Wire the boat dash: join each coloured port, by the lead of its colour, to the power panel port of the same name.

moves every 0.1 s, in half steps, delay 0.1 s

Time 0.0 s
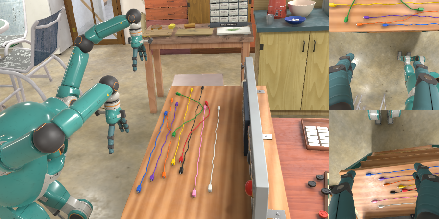C528 R441683533500600500523500597126t500425646i512574647m488574647e403636470 L455650659500600500477500403126t500575645i512426647m488426647e388623667

hold
B501501500
B502504500
B504508500
B507512500
B509516500
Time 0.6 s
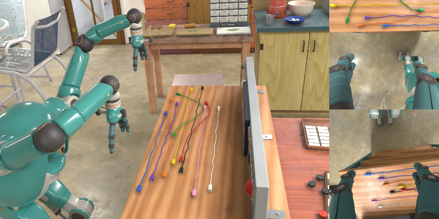C528 R442683534500600500523500597126t500425646i512574647m488574647e404636472 L456650660500600500477500403126t500575645i512426647m488426647e389623669

B511519500
B513523500
B515526500
B516529500
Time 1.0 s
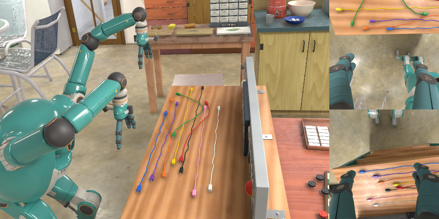C528 R449683541500600500523500597126t500425646i512574647m488574647e410636479 L463650667500600500477500403126t500575645i512426647m488426647e396623676

B517531500
B519533500
B520535500
B521536500
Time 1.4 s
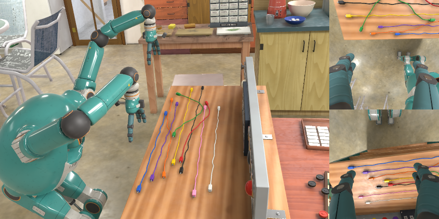C528 R459683553500600500523500597126t500425646i512574647m488574647e421636490 L473650679500600500477500403126t500575645i512426647m488426647e406623687

B521537500
B521538500
B521538500
B522538501
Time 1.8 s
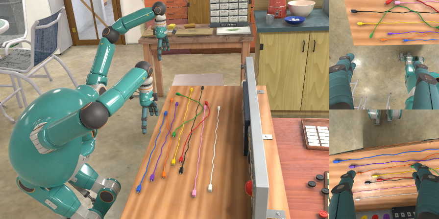C528 R472683566500600500523500597126t500425646i512574647m488574647e434636504 L486650692500600500477500403126t500575645i512426647m488426647e419623701

B521537501
B520536500
B520534500
B519532500
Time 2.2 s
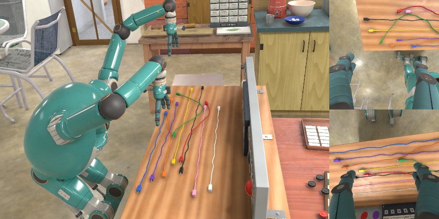C528 R485683580499600500523500597126t500425646i512574647m488574647e447636518 L499650707500600500477500403126t500575645i512426647m488426647e431623715

B517531500
B515528500
B514525500
B512521500
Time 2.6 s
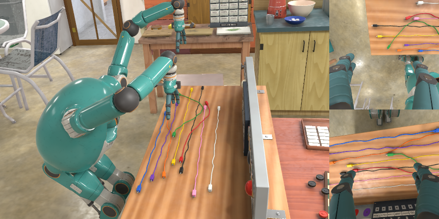C528 R496683592499600500523500597126t500425646i512574647m488574647e457636529 L510650718500600500477500403126t500575645i512426647m488426647e442623726

B510518500
B508514500
B506511500
B504507500
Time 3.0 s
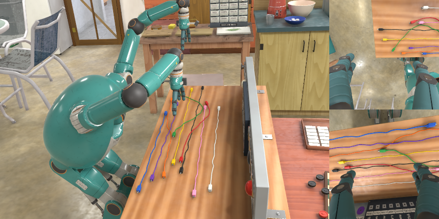C528 R502683599499600500523500597126t500425646i512574647m488574647e463636536 L516650725500600500477500403126t500575645i512426647m488426647e448623733

hold
hold
hold
R501502490499504497500t500507500i500493500m500493500 L503506499491492497500t500492500i500508500m500508500
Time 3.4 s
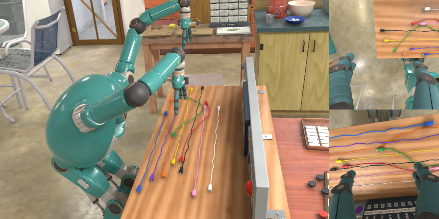C528 R503683600499600500523500597126t500425646i512574647m488574647e465636537 L517650726500600500477500403126t500575645i512426647m488426647e450623734

R506504483497510497500t500512500i500488500m500488500 L506516500479482495500t500488500i500512500m500512500
R508504471493516496500t500511500i500489500m500489500 L510526495468472493500t500489500i500511500m500511500
R508504463492520493500t500509499i500490499m500490499 L515530486460462493500t500491500i500511500m500511500
R510506459492520491500t500507500i500489500m500489500 L520530477458458494500t500493500i500511500m500511500
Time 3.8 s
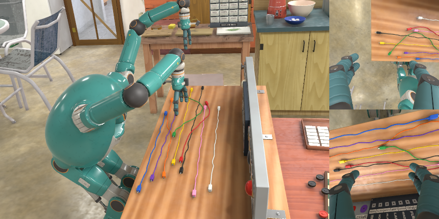C528 R504684596502600497529502596110t500436646i512563647m488563647e464636535 L518653725505599486489487401111t500565646i512437647m488437647e448627740

R510506459492522491500t500506500i500489500m500489500 L525528470457456496500t500494500i500511500m500511500
R510506457492522493500t500506500i500488500m500488500 L528524467461454497500t500494500i500511500m500511500
R510506457492522493500t500506500i500489500m500489500 L528524467463452498500t500494500i500511500m500511500
R510506459492522493500t500507500i500489500m500489500e486494487 L524526472463452498500t500493500i500511500m500511500
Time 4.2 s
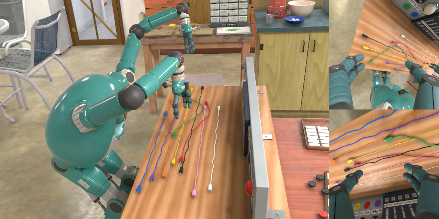C528 R507685587507599491545505589090t500443646i512551647m488551647e461636531 L524659719517590460520457412090t500557646i512449647m488449647e446636749

R510506459492520493500t500508500i500488500m500488500 L520528477461454497500t500492500i500511500m500511500
R510506459491520490500t500509500i500488500m500488500 L517532481457456496500t500491500i500512500m500512500
R510506459492522491500t500509500i500488500m500488500 L517536482454458493500t500491500i500512500m500512500
R510506459492522491500t500509500i500488500m500488500 L514536484455462491500t500491500i500512500m500512500
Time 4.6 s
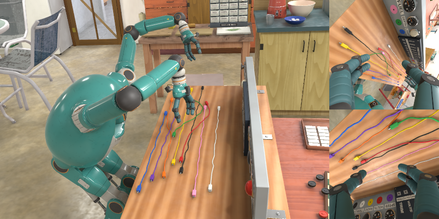C528 R509686578511598483559507581068t500452646i512537647m488537647e458636528 L529665713536574444545433441069t500548646i512462647m488462647e436637752

R510508459492522493500t500509500i500488500m500488500 L513534486453464490500t500491500i500513500m500513500
R512508460492522493500t500511500i500488500m500488500 L513532486451464490500t500489500i500513500m500513500
R512508460490522492500t500512500i500494500m500494500 L512532483452464492500t500488500i500506500m500506500
R510508459490522492500t500512500i500495500m500495500 L512532483454462493500t500487499i500505499m500505499
